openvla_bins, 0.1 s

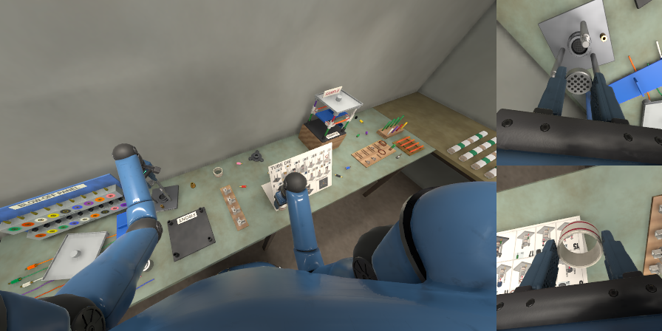R 161 175 771, -1 51 86, -92 33 -21, 57. L -480 82 812, -5 58 81, -33 76 -56, 34. Base. Camera 902, 0 -59 -81

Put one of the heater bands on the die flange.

128 128 128 128 128 128 123 127 130 132 128 128 128 63 128 128 128
